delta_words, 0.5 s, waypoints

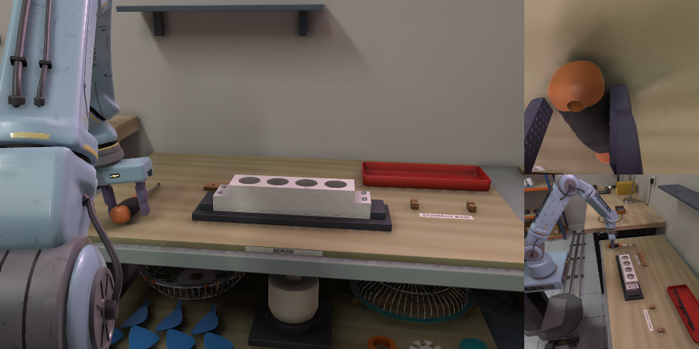R -259 339 819, 14 99 -1, -98 14 16, 48. Base. Camera 367, 0 32 95, 100 1 0

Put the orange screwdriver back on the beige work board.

R left 7 up 16 away 1 tipaway 0
